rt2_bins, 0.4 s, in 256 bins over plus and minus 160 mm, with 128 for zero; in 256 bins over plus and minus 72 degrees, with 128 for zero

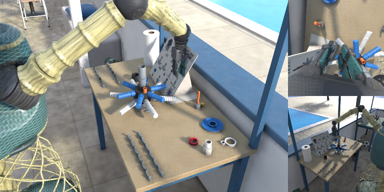R 848 -265 1037, -1 1 -100, -97 26 1, 25. Base. Camera -61 -1192 1775, 48 67 -57, 80 -60 -2

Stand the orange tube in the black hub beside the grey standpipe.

0 177 77 97 128 128 128 198 128 128 128
